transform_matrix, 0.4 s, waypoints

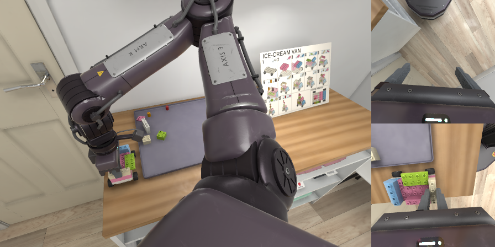R 405 -232 78, 1 0 -100, -70 72 0, 14. L 504 90 140, 0 0 -100, 0 100 0, 110. Base. Head -63 43. Camera 93 -75 545, 33 -65 -69, -89 -45 0
right matrix: -0.718 -0.696 0.007 0.405 -0.696 0.718 0.005 -0.232 -0.008 -0.002 -1.000 0.078; gripper: 0.014
left matrix: -1.000 0.000 -0.002 0.504 0.000 1.000 0.002 0.090 0.002 0.002 -1.000 0.140; gripper: 0.110
base: 0.000 0.000 0.000
head: -1.098 0.752

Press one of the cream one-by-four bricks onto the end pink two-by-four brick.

right matrix: -0.716 -0.698 0.007 0.404 -0.698 0.716 0.005 -0.231 -0.009 -0.001 -1.000 0.074; gripper: 0.000
left matrix: -1.000 0.000 -0.001 0.504 0.000 1.000 0.001 0.090 0.001 0.001 -1.000 0.140
